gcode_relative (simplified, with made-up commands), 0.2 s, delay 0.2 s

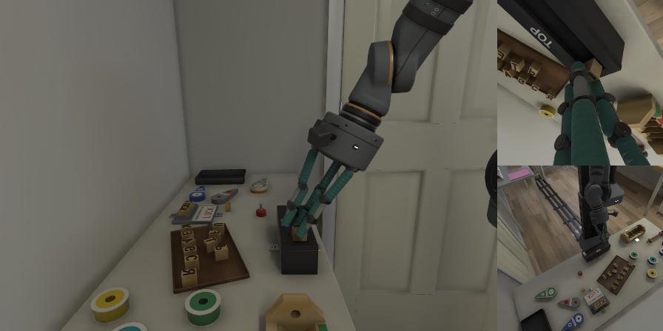R 497 -162 89, 47 9 -88, -86 -18 -48, 21. Base. Camera 459 311 320, 24 -94 -25, -97 -24 -4

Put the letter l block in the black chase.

G91 G1 X0.5 Y2.1 Z-3.2 A0.0 B0.0 C0.0 S15.6
